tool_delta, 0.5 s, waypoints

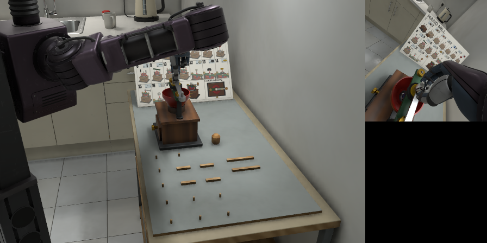R -23 415 1126, 0 100 -1, -3 1 100, 19, tips 13 24 104, 21 56 105, 5 55 105, -8 34 52, -18 33 47. Base. Camera 656, 0 46 89, 100 0 0

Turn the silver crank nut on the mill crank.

R500501499500501623485t502516495i498491497m500491497r500500497l500501498 B500500500
